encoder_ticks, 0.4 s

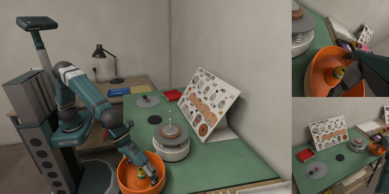R joints 48 25 93 25 0, 488 -454 50, 1 -1 -100, 67 -74 1, 96, tips 16 -25 117, 22 120 116, 3 121 117. Torso joints 413. Camera 519 -873 575, 3 90 -44, 99 -7 -8
2595,2332,3103,2329,2045,96,16,-25,117,22,120,116,3,121,117,413

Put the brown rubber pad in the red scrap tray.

2593,2318,3077,2374,2047,96,16,-8,121,21,113,118,4,117,116,413
